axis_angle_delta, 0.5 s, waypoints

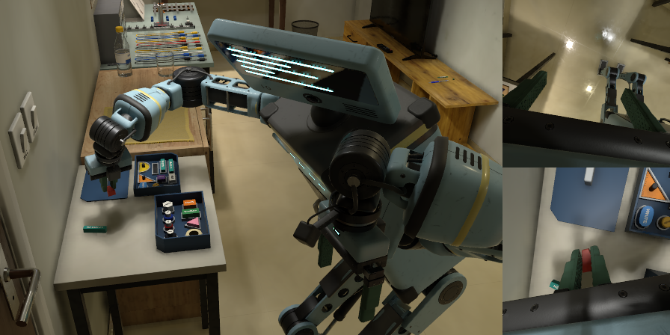R 562 -413 863, 8 -36 -93, -98 -20 -1, 14. L 297 362 1095, 0 0 -100, 0 -100 0, 110. Base. Camera 636 839 1641, -32 -80 -52, -93 37 0

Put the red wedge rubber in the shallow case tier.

right position: -8.6 -2.1 -0.1; rotation: 0.00 0.01 -1.00 52.0; gripper: 0.0
left position: 0.0 0.0 0.0
